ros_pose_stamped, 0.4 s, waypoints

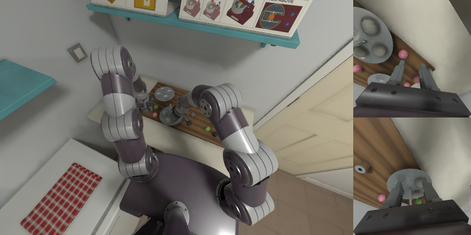R 407 155 103, 13 25 -96, -89 45 0, 50. L 404 353 125, 12 6 -99, -42 91 0, 40. Base. Head 18 57. Camera 9 24 766, 51 16 -84, 30 -95 0
right_pose: {position: {x: 0.4067, y: 0.1547, z: 0.1027}, orientation: {x: -0.517, y: 0.844, z: 0.074, w: 0.124}}
right_gripper: {position: 0.0501}
left_pose: {position: {x: 0.4044, y: 0.3535, z: 0.1250}, orientation: {x: -0.214, y: 0.974, z: 0.017, w: 0.066}}
left_gripper: {position: 0.0398}
base: {forward: 0.0000, left: 0.0000, turn_left: 0.000}
head: {pan: 0.307, tilt: 1.000}

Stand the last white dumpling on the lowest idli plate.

right_pose: {position: {x: 0.4085, y: -0.0001, z: 0.0971}, orientation: {x: -0.573, y: 0.808, z: 0.078, w: 0.116}}
left_pose: {position: {x: 0.4048, y: 0.3532, z: 0.1259}, orientation: {x: -0.214, y: 0.974, z: 0.017, w: 0.066}}
base: {forward: 0.0001, left: 0.0000, turn_left: 0.000}
